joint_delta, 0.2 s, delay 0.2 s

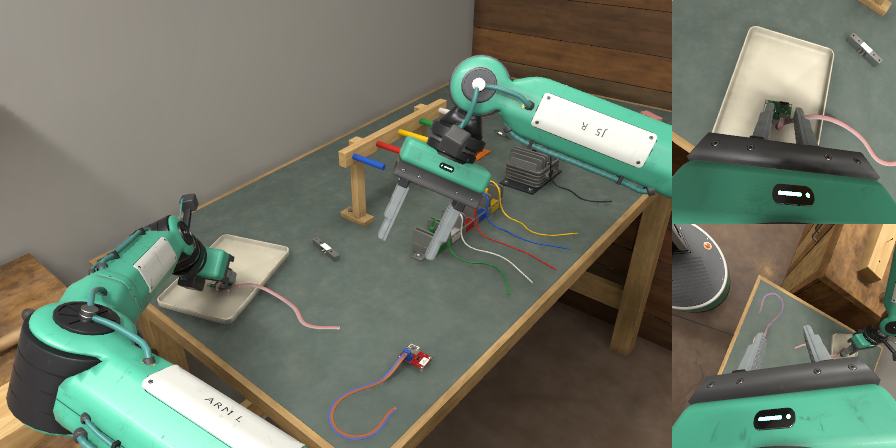R joints 103 -15 -74 53 -62 88 -104, 519 290 254, -30 42 -86, 11 91 41, 56. L joints -61 117 38 67 135 -36 146, 731 624 38, 62 -16 -76, -25 -97 0, 30. Torso joints 488. Camera -129 313 698, 84 9 -54, 7 -100 -7

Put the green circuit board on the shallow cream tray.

R500501500501500500501500 L576482472528464465532500
